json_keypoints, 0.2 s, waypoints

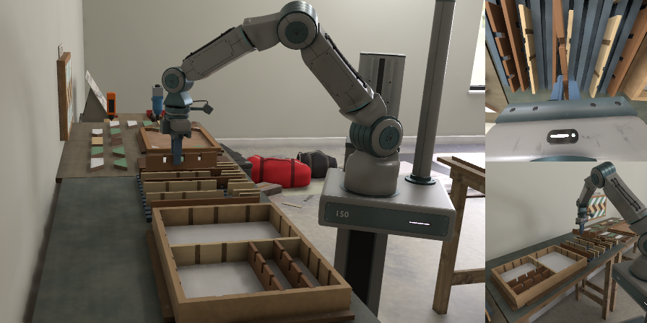R 176 -537 109, 0 -1 -100, 79 61 0, 8. Base. Camera 1538 -55 502, -94 -20 -26, -22 97 5
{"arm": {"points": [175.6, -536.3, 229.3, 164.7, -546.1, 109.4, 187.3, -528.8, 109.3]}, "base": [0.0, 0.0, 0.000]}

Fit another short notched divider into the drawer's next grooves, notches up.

{"arm": {"points": [224.3, -507.6, 232.0, 217.5, -515.9, 112.1, 231.8, -501.4, 112.0]}}
